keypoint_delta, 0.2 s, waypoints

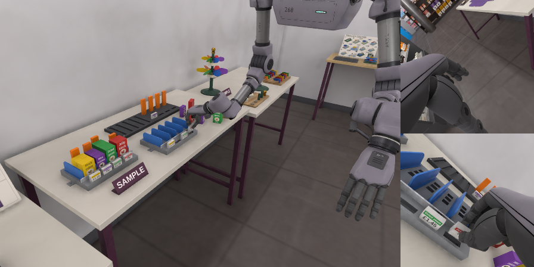R -20 591 1179, -18 96 20, -84 -25 47, 5, tips 15 37 124, 21 57 126, 5 57 125, -12 42 57, -28 39 51. L 404 440 501, 0 100 0, 68 0 74, 96, tips 15 12 123, 26 -105 124, 5 -106 125, -16 -106 122, -40 -102 103. Base. Camera 660, 2 47 88, 100 -4 0

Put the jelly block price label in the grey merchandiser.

R504505500491498501500500496t504527488i499485494m500488494r500499501l500500500 B500500500
